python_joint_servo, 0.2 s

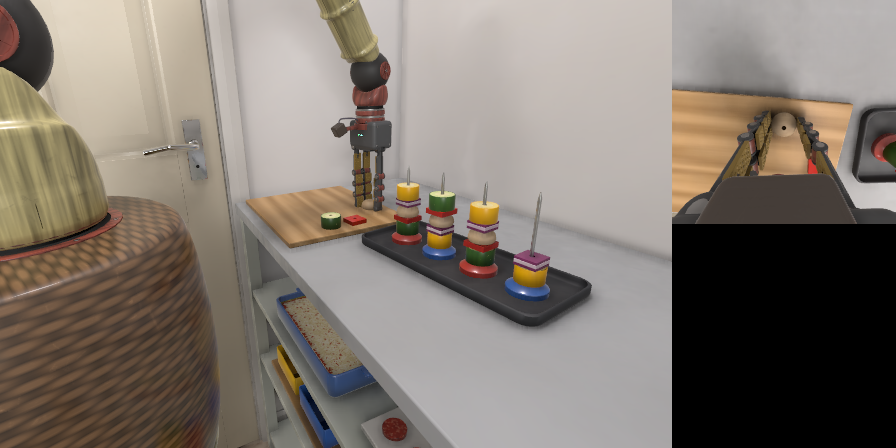R joints -1 31 29 81 0 39 16, 660 18 33, 0 0 -100, -25 -97 0, 41. Torso joints 266. Camera -20 -510 279, 69 65 -33, 68 -74 -3
arm.servo_j([-0.025, 0.535, 0.504, 1.414, 0.007, 0.679, 0.274])
arm.gripper.move(0.041)
torso.move(0.266)

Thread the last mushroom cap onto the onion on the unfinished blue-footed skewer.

arm.servo_j([-0.025, 0.530, 0.505, 1.418, 0.007, 0.674, 0.275])
